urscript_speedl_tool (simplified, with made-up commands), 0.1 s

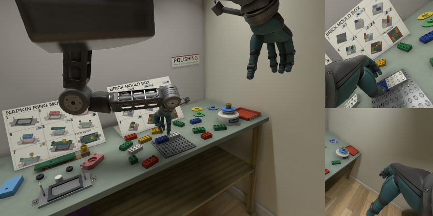R 262 75 452, 0 100 0, 87 0 50, 96, tips 15 -12 123, 21 106 124, 4 106 125, -13 107 122. L -21 370 760, 0 100 0, 51 -1 -86, 38, tips 15 -20 124, 24 -73 126, 6 -73 125, -10 -40 65. Base. Camera 430, -3 32 95, 100 9 0

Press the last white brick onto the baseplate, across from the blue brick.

right: speedl(in_tool([0.000, 0.000, 0.000, 0.00, 0.00, 0.00]), a=5)
right: rq_move(0)
right: set_thumb([0.000, 0.000, 0.000])
right: set_index([0.000, 0.000, 0.000])
right: set_middle([0.000, 0.000, 0.000])
right: set_ring([0.000, 0.000, 0.000])
left: speedl(in_tool([-0.233, -0.029, 0.001, -0.02, 0.02, -0.38]), a=5)
left: rq_move(133)
left: set_thumb([0.000, 0.000, 0.000])
left: set_index([0.000, 0.000, 0.000])
left: set_middle([0.000, 0.000, 0.000])
left: set_ring([0.000, 0.000, 0.000])
set_base([0.000, 0.000, 0.00])
